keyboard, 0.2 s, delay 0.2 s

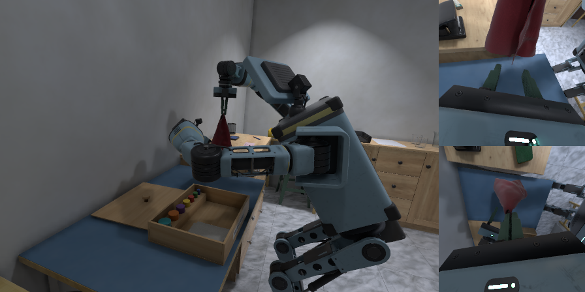R 28 108 1102, 0 100 1, 100 0 0, 3. L -32 290 1044, 54 57 61, 75 1 -66, 45. Base. Camera 462, 1 25 97, 100 -5 0

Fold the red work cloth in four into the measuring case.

R> z2 L> d11 f9 w11
